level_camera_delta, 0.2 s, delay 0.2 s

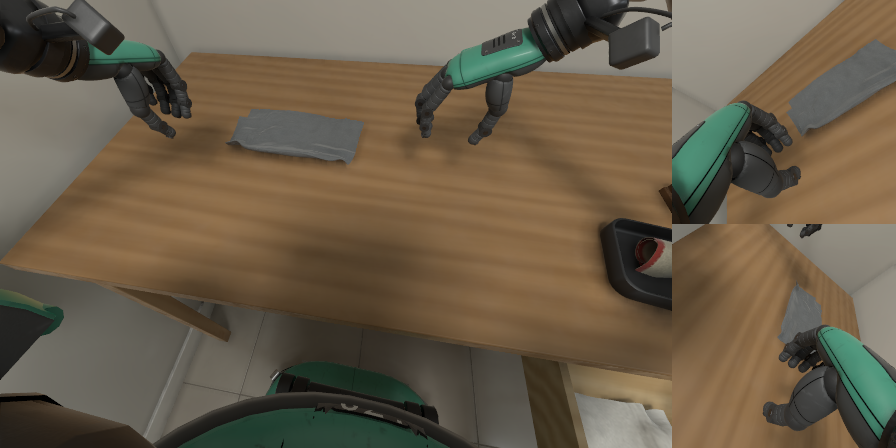R 165 272 338, -3 100 1, -95 -3 30, 54, tips 15 12 124, 21 81 125, 4 81 125, -12 82 121, -27 83 109. L -251 249 354, 2 100 8, -20 8 -98, 26, tips 15 -26 124, 21 -68 125, 4 -67 125, -13 -68 122, -28 -70 109. Base. Head 11 49. Camera 1260, -2 84 54, 100 3 0

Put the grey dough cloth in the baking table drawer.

R500500500500500500499t500500500i500500500m500499500r500499500l500500500 L500500500500500500499t500501500i500499500m500500500r500500501l500500500 B499500613
